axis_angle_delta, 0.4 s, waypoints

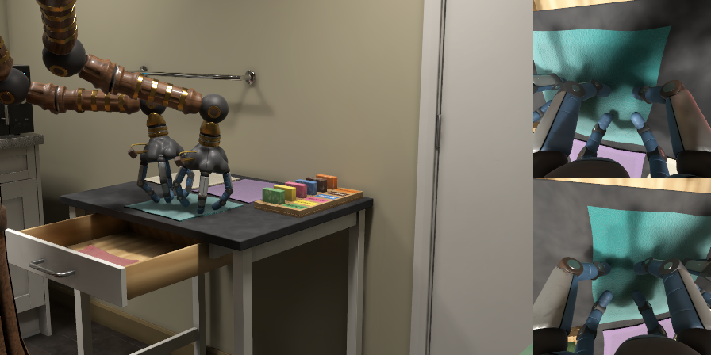R 597 -110 845, 0 21 -98, 70 69 15, 63, tips 0 -41 178, 42 0 179, 0 42 179, -41 0 178. L 603 35 844, 0 -21 -98, -71 69 -15, 59, tips 0 38 177, 41 0 178, 0 -41 179, -37 0 177. Base. Camera -778 -1557 1327, 74 64 -20, 66 -75 0

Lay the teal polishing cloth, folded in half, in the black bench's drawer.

right position: -0.1 -0.2 -0.4; rotation: 0.51 0.50 -0.70 0.1; gripper: 3.7; thumb: 0.0 1.0 -0.4; index: -1.6 0.0 -0.6; middle: 0.0 -1.6 -0.6; ring: 1.5 0.0 -0.5
left position: 0.0 0.1 -0.3; rotation: 0.29 0.87 0.39 0.1; gripper: 5.1; thumb: 0.0 -0.3 0.1; index: -0.6 0.0 -0.1; middle: 0.0 0.7 -0.1; ring: 0.3 0.0 0.0
base: 0.0 0.0 0.0
